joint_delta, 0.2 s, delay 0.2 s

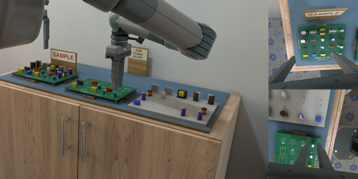R joints 58 42 -72 117 66 -96 -14, 510 -193 79, 0 0 -100, -99 10 0, 29. L joints 66 44 -63 100 74 -102 50, 617 284 169, 0 0 -100, 0 -100 0, 128. Torso joints 776. Base. Camera -573 -622 446, 90 30 -31, 33 -94 8

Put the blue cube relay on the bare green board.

R475609524526514535469500 B500500500
